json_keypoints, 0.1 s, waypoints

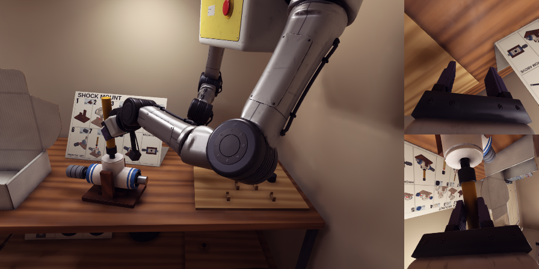R -377 102 239, -46 68 -57, -83 -56 0, 25. L -118 150 129, -18 28 -94, -50 80 34, 60. Base. Camera -355 -631 539, 33 86 -39, 94 -34 6
{"right": {"points": [-321.5, 20.2, 307.2, -357.9, 114.4, 238.6, -395.4, 89.1, 238.5]}, "left": {"points": [-96.4, 115.7, 242.1, -137.9, 181.7, 142.5, -97.8, 117.7, 115.6]}, "base": [0.0, 0.0, 0.000]}

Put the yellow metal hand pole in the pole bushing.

{"right": {"points": [-322.8, 23.1, 304.3, -369.6, 109.4, 234.6, -386.3, 98.1, 234.7]}, "left": {"points": [-95.8, 115.2, 241.9, -137.3, 181.3, 142.2, -97.2, 117.2, 115.3]}, "base": [-0.2, 0.0, 0.000]}
